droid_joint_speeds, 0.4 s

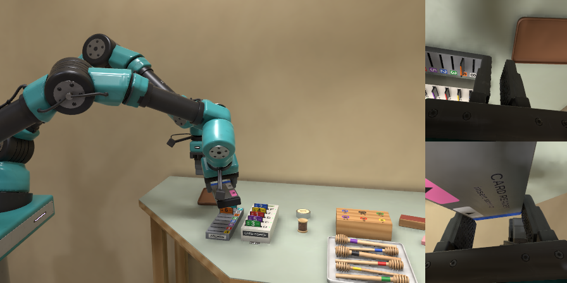R joints -14 59 60 21 59 -100, 765 -1 943, -1 62 -79, -97 -18 -13, 61. L joints -13 46 88 -25 53 17, 700 155 938, 1 0 -100, 21 98 0, 15. Camera 818 -1135 1298, -6 98 -20, 100 6 -2

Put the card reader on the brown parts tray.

[-0.29, 0.17, -0.08, -0.04, -0.20, 0.41, 0.45, 0.15, -0.46, 0.53, -0.04, -0.10, -0.10, 0.84]
